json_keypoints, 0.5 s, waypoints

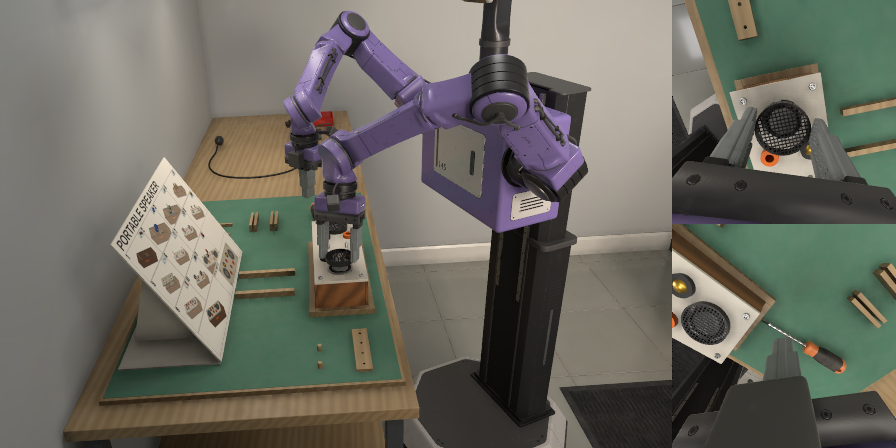R 439 -179 153, 0 0 -100, 50 -86 0, 0. L 475 99 129, 11 13 -99, 74 -67 0, 58. Base. Camera 872 1084 732, -33 -83 -45, -92 39 -4
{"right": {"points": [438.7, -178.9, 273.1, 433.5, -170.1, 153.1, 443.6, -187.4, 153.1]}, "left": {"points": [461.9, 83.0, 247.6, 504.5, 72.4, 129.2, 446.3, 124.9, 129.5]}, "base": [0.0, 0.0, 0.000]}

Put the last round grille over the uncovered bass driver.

{"right": {"points": [438.7, -179.0, 273.0, 433.4, -170.0, 153.0, 443.7, -187.7, 153.0]}, "left": {"points": [462.3, 82.8, 233.8, 501.2, 75.5, 115.5, 450.3, 121.5, 115.8]}}
